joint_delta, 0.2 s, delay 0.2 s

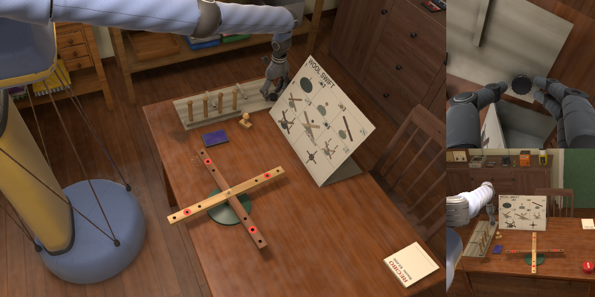R joints 69 -2 -98 24 -68 -3 95, 958 -28 802, -1 -1 -100, 93 36 -1, 50, tips 0 -37 176, 15 35 178, -15 36 178. Torso joints 929. Base. Camera 339 -1143 1917, 21 61 -77, 95 -32 1

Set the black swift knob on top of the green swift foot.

R493486494468508508485501t500500500i500501500m500499499 B500500500
